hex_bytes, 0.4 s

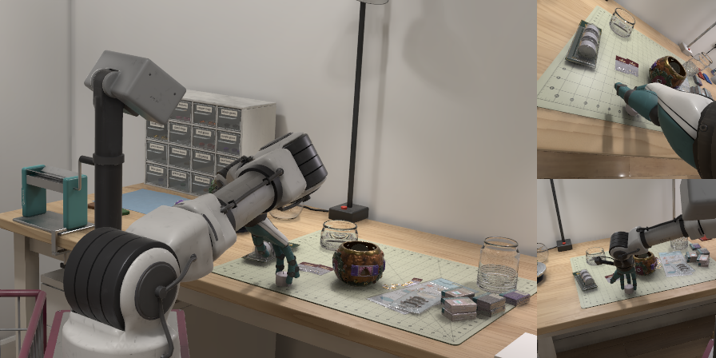R 11 639 1869, -14 99 -10, 82 17 54, 18, tips 67 89 86, 30 106 120, 6 138 116, -19 102 123. Camera 674, 1 22 98, 100 -4 0

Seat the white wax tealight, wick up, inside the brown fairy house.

78E89B55B8057F77CACFA800800800800800800800800800800800800
